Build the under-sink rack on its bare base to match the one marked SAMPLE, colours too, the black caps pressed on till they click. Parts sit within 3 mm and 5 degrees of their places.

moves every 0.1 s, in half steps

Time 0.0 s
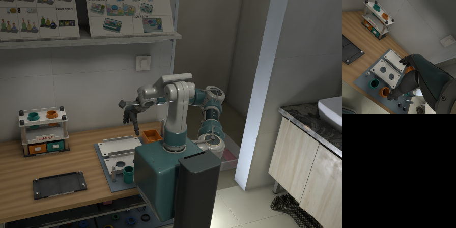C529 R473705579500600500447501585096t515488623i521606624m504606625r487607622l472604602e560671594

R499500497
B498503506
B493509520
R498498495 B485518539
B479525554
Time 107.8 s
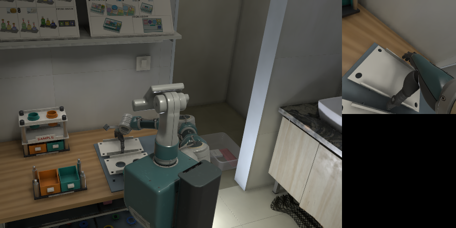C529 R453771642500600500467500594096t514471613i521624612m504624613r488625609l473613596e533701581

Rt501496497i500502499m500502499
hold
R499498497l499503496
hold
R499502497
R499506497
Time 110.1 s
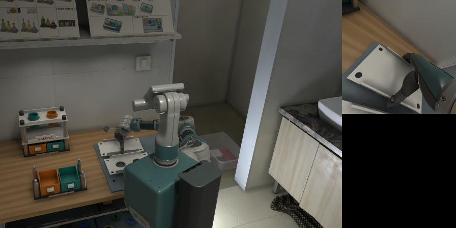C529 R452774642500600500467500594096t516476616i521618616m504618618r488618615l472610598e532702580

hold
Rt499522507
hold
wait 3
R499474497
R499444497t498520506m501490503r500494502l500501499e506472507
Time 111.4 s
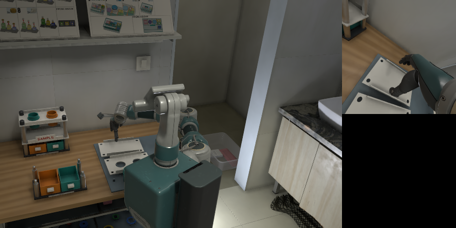C529 R445750633499600500467500594085t516503624i521600624m504607622r488613617l473605602e533692582

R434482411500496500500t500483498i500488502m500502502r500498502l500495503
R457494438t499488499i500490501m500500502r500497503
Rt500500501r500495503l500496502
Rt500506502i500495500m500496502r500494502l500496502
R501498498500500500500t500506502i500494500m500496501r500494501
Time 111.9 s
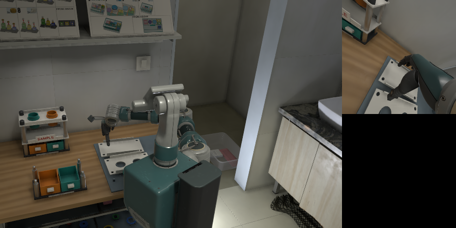C529 R438749623499600500466500594093t515489623i521587625m504607625r488607621l472598606e528692582

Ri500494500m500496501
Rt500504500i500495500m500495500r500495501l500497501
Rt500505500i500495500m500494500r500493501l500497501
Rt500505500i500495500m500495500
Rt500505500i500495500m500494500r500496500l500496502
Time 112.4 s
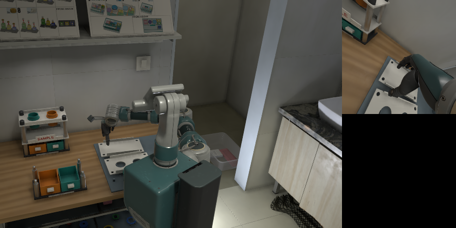C529 R438749623500600500466500594077t515497624i521579625m504599625r488598622l473594607e528692582

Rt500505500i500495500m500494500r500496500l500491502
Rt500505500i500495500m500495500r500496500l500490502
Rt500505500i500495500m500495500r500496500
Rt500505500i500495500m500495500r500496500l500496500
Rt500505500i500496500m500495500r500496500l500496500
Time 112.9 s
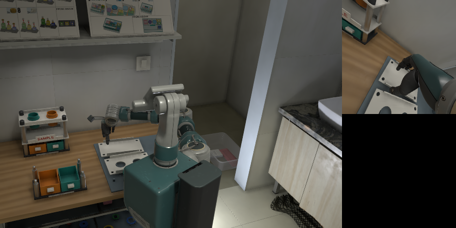C529 R438749623500600500466500594060t515505624i521571625m504590625r488592622l473582610e528692582

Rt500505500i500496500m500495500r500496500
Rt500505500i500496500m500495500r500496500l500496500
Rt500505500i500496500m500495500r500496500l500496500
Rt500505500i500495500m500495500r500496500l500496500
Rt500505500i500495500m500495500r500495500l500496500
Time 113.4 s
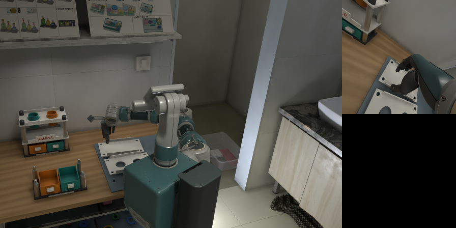C529 R438749623500600500466500594046t515512624i521564625m504582625r488586622l472576609e528692582

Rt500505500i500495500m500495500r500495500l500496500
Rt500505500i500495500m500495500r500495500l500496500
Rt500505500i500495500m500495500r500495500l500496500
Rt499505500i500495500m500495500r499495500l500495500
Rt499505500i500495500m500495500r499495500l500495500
